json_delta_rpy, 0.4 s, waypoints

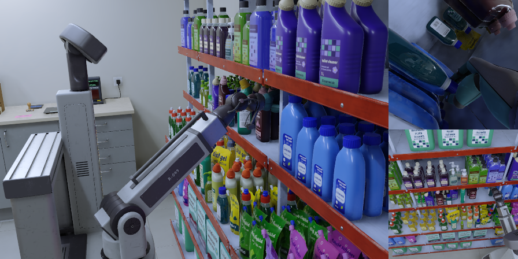R 711 103 512, 81 -57 -8, 58 82 -1, 27, tips 15 24 122, 21 66 123, 4 66 123, -12 61 119, -28 66 108. Base. Camera 35 -1159 832, 21 94 -27, 97 -23 -4

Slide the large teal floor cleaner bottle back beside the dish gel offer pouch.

{"arm": {"position": {"x": 0.8, "y": -0.6, "z": 6.0}, "grip": 0.12, "thumb": {"thumb_x": 2.9, "thumb_y": 29.5, "thumb_z": -11.5}, "index": {"index_x": -1.1, "index_y": -21.0, "index_z": -6.0}, "middle": {"middle_x": 0.2, "middle_y": -12.0, "middle_z": -4.0}, "ring": {"ring_x": 0.0, "ring_y": -3.8, "ring_z": 0.0}, "little": {"little_x": 0.0, "little_y": -6.5, "little_z": 0.0}}, "base": {"forward": 0.0, "left": -0.1, "turn_left": 0.0}}
